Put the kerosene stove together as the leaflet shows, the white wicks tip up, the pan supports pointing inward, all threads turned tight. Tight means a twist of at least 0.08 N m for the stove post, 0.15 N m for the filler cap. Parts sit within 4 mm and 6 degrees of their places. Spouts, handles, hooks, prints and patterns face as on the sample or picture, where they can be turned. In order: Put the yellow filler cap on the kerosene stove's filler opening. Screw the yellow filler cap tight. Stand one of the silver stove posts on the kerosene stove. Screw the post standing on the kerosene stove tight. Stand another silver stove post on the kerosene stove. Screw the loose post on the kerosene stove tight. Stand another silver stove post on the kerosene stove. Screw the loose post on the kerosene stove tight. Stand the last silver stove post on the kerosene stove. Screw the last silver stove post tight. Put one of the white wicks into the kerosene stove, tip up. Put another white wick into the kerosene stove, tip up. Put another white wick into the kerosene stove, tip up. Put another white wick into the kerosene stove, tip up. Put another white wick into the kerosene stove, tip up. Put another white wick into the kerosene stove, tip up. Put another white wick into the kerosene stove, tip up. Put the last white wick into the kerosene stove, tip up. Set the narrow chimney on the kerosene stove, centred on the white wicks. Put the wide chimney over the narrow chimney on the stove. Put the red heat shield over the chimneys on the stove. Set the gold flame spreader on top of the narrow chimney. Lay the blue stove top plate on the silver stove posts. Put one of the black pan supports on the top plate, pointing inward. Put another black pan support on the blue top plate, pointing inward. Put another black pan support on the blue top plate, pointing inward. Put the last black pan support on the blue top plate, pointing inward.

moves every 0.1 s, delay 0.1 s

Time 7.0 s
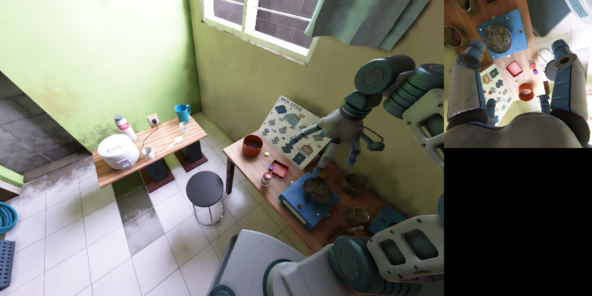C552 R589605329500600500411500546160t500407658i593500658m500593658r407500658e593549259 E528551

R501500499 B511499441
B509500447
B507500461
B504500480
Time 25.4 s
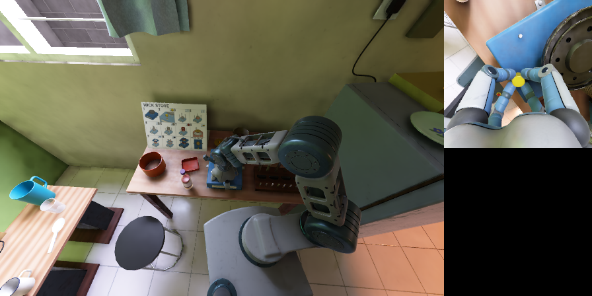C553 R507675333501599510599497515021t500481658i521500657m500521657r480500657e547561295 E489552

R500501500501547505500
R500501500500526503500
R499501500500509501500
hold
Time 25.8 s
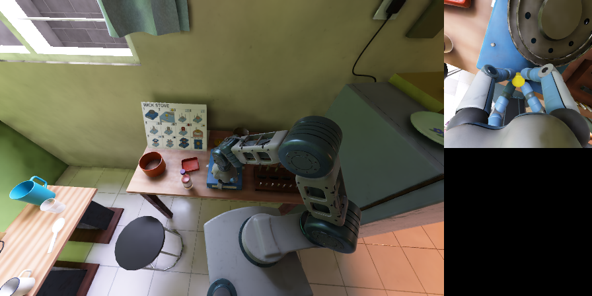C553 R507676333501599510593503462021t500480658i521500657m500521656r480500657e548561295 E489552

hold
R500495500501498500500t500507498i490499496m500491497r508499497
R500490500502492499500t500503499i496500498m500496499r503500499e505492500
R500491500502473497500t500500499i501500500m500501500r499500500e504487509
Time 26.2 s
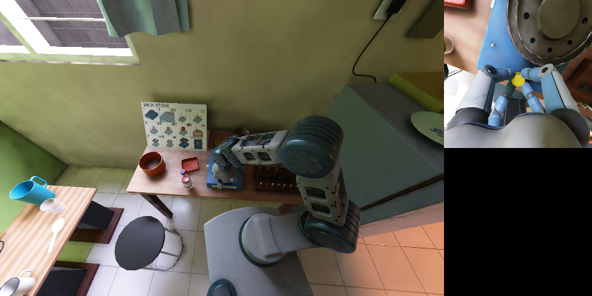C553 R507675333501599511593503463022t500480658i521500658m500521657r480500657e548561295 E489552

R500493500501455495500t500498499i503500500m500503499r498500499e502483518
R500496500500446494500t500496499i505500500m500504499r496500499e499485519
R500500500499445493500t500492500i507500500m500506500r493500500
R500500500500445492500r494500501
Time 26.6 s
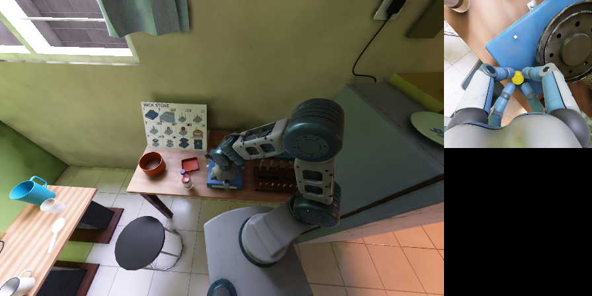C553 R507673333500599512596497527028t500477658i524500658m500524656r477500657e549555300 E489552

R500500500500444493500
R500500500500444493500
R501500500500444493500
R500500500500445493500
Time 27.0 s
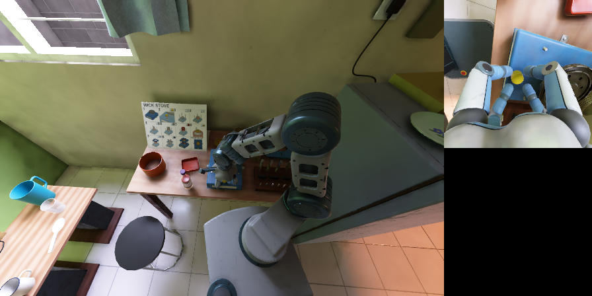C553 R507673333500599512546489588037t500472658i528500658m500528657r472500658e548553303 E489552

R500500500499445493500
R500500500499444493500e499501502
R500500500500444493500
R500500500500444493500
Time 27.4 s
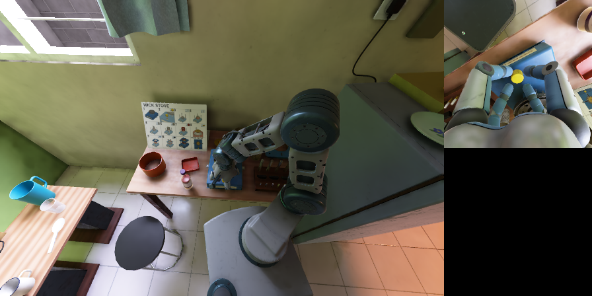C553 R507673333500599512466489594037t500472658i529500658m500528657r472500658e547552305 E489552

R500500500500445493500
R500500500500445493500
R500500500500444493500
R500500500500444493500e500502498
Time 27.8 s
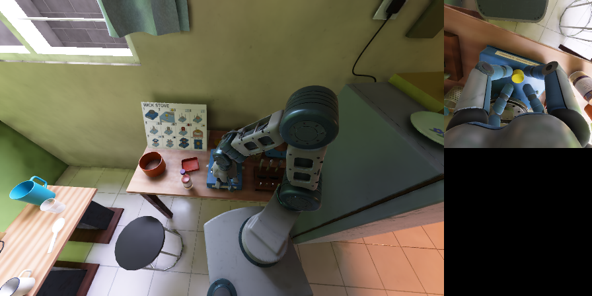C553 R507673333500599512408495540037t500472658i529500658m500528657r472500658e547552306 E489552

R500500500500445493500
R501500499500445493500
R499500501500444493500e500501500
R500500500500444493500
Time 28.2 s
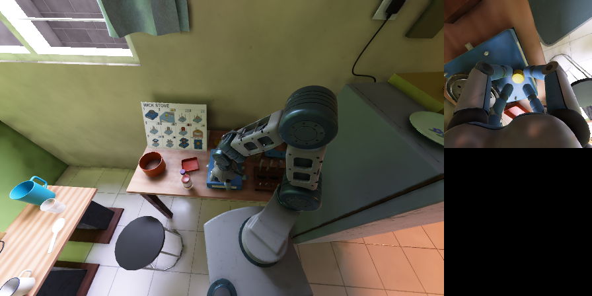C553 R507673333501599512408505461037t500472658i529500658m500528657r472500658e547552306 E489552

R501500499500444493500
R500502500500445493500e498500500
R499502500500445493500e499503498
R500501500500444493500
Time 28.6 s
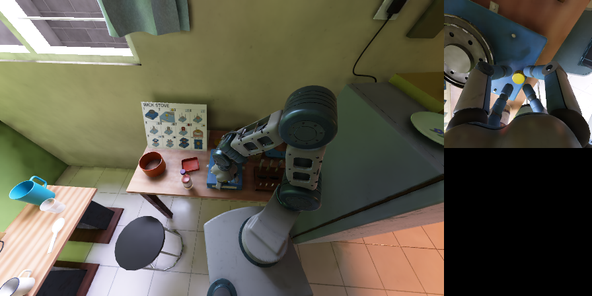C553 R507673333501599512466512407037t500472658i529500658m500528657r472500658e546552306 E489552

R500502500499444493500
R500502500499444493500e499500501
R500501500500448494500
R500501500500467496500
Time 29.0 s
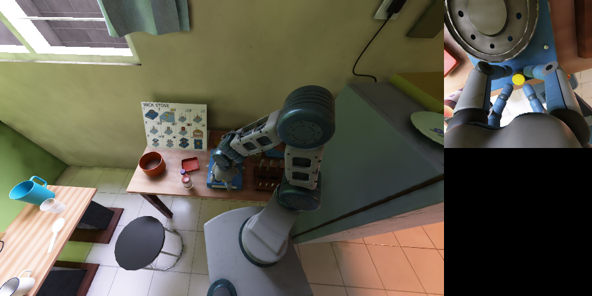C553 R507674333501599512546510412037t500472658i529500658m500528657r472500658e546552306 E489552

hold
R500500500500498500500
hold
hold
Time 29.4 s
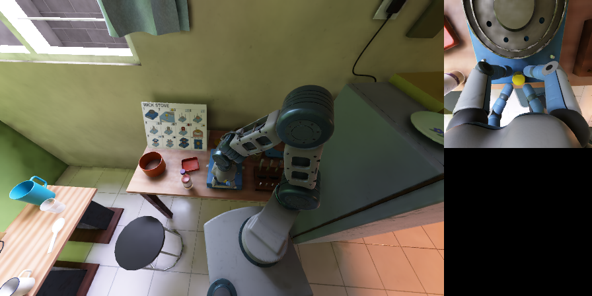C553 R506674333501599512563509423037t500472658i529500658m500528657r472500658e545552307 E489552

R501503500500503500500t500505500i490500500m500490501r506500500
R501504500500506501500
R501503500500511501500t500505500i495500500m500496500
R500501500500517502500t500505500i498500500m500499500r506500500
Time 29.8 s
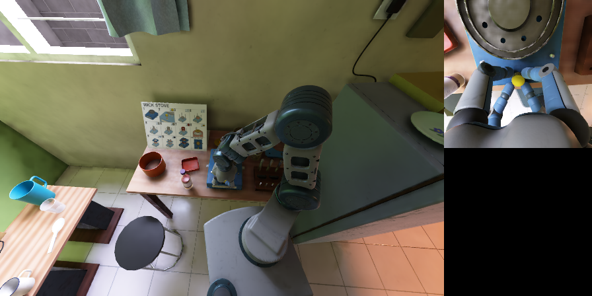C553 R507675333501599512558509419027t500476658i522500658m500521658r476500658e545552307 E489552

R499501500500531504500t500505500i500500499
R499500500500544506500t500503498i493500497m500492497r505500497
R500500500500551506500t500506496i485500494m500485494r511500494
R500501500500553506500t500511493i478500489m500478489r519500489e502503495
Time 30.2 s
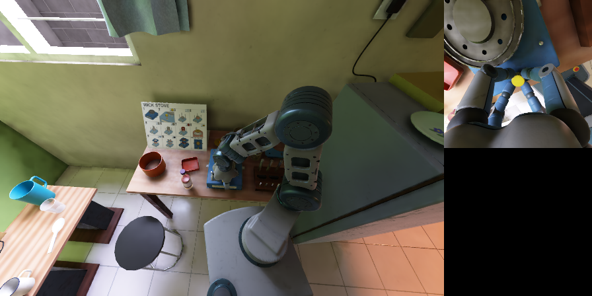C553 R507675333500599512511512401023t500479658i521500657m500521658r479500658e545552307 E489552

R499500500501553506500t500512494i479500489m500478489r520500489
R499499500501553507500
R499500500501553507500
R499499500501553507500
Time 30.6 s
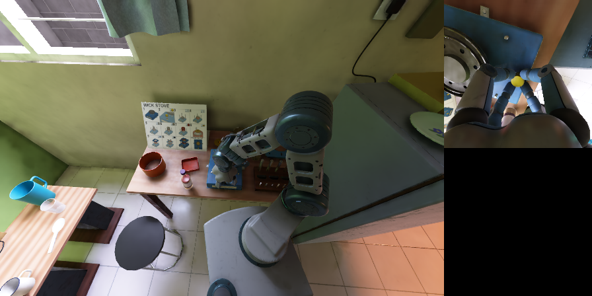C553 R507676333501599512438510422021t500479656i519500657m500519657r479500657e545554305 E489552

R499499500500553507500i481500490m500479489r520500489
R499499500500553507500
R500499500501553507500e503504494
R500499500501553507500
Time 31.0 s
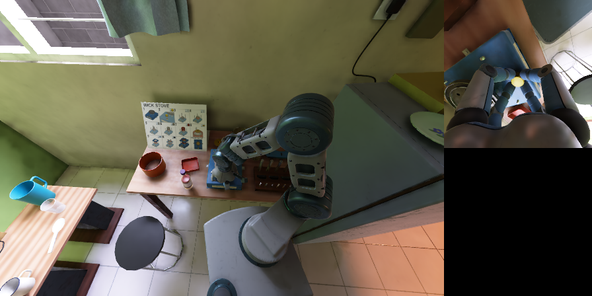C553 R507676333501599512401502488021t500480656i519500657m500519658r479500657e545555304 E489552

R500499500501553507500
R500499501500553507500m499478487e501499501
R500499500500553507500
R500499500501553507500
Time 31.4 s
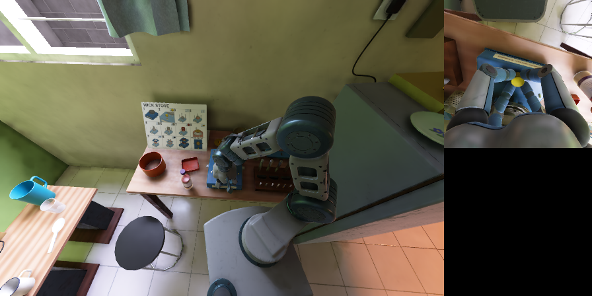C553 R507676333501599511421494561021t500480656i519500657m500520658r479500657e546555303 E489552

R500499500501553507500e501499500
R500499500501553507500
R500499500501553506500t500509496m499477487r521500489
R500499500501553506500e499499501
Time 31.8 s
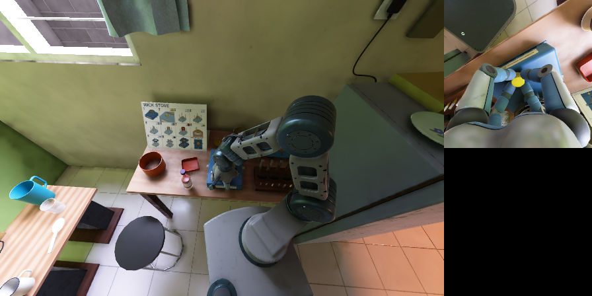C553 R507676333500599512487488598021t500480656i519500657m500520658r480500657e546555303 E489552

R500499500501553507500
R500499500501553507500m499476487r520500489
R500499500501553507500m499477487e500499500
R499499500500553506500m499476486
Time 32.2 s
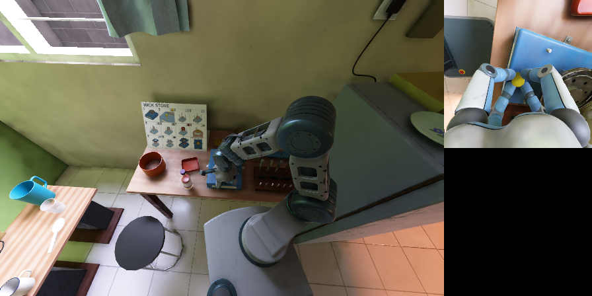C553 R507676334500599512561490579021t500480656i520500657m500520658r480500657e546555303 E489552

R499499500501553506500i480500489m499477486
R499499499501553507500e501500499
R499499500501553507500
R499499500501549506500
